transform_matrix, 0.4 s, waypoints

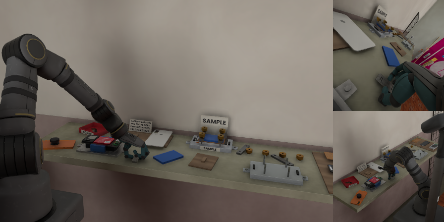R 452 -158 0, 12 2 -99, 11 -99 0, 10, tips 14 22 91, 15 54 92, 6 37 62. Base. Camera -526 -501 512, 93 23 -30, 24 -97 2
matrix: 0.987 0.108 0.120 0.452 0.107 -0.994 0.017 -0.158 0.121 -0.004 -0.993 0.000; gripper: 0.010; thumb: 0.014 0.022 0.091; index: 0.015 0.054 0.092; middle: 0.006 0.037 0.062
base: 0.000 0.000 0.000

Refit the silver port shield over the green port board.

matrix: 0.987 0.108 0.119 0.452 0.107 -0.994 0.017 -0.158 0.121 -0.004 -0.993 0.000; gripper: 0.005; thumb: 0.014 0.026 0.089; index: 0.015 0.050 0.090; middle: 0.006 0.037 0.057
